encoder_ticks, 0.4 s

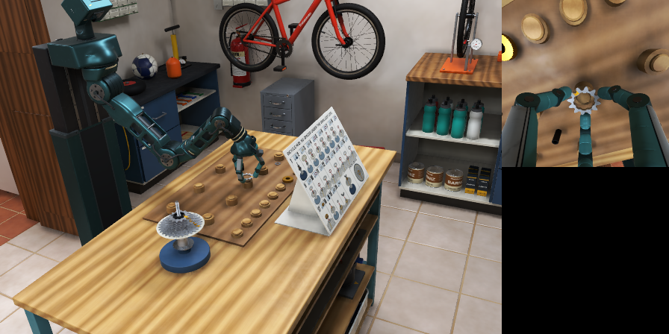R joints -17 37 97 17 -97 161, 557 177 55, 0 0 -100, -73 -69 0, 48, tips 0 -33 152, 27 16 152, -28 16 152. Torso joints 590. Base. Camera 1486 -1037 849, -53 72 -45, 82 57 -7
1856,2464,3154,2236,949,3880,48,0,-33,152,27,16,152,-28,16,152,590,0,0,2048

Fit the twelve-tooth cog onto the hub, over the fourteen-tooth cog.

1937,2554,3111,2288,886,3842,33,0,-31,151,24,13,151,-25,14,151,590,0,0,2048
